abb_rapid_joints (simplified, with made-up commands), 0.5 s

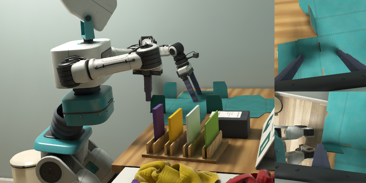R joints 97 0 -85 102 101 -88 20, 296 94 76, -6 8 -99, 99 -14 -7, 0. L joints 65 66 -62 109 71 -79 31, 514 330 18, 36 -5 -93, -15 -99 0, 127. Torso joints 208. Base. Camera 558 -1783 552, -16 96 -23, 99 14 -8
T_ROB_R: MoveAbsJ [97.2,0.4,-85.3,101.9,100.6,-87.9,20.3], v10, fine, tool0;
T_ROB_R: g_MoveTo 0.0;
T_ROB_L: MoveAbsJ [65.1,66.3,-62.4,108.6,71.2,-79.3,31.1], v10, fine, tool0;
T_ROB_L: g_MoveTo 127.1;
Set_torso [207.9];
Set_base [0.0,0.0,0.0];

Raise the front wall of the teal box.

T_ROB_R: MoveAbsJ [97.4,1.7,-82.7,90.7,103.6,-92.4,8.9], v150, fine, tool0;
T_ROB_L: MoveAbsJ [64.3,64.2,-64.8,108.4,66.8,-80.3,33.0], v30, fine, tool0;
T_ROB_L: g_MoveTo 128.0;
Set_torso [206.3];
Set_base [0.0,-0.1,0.0];
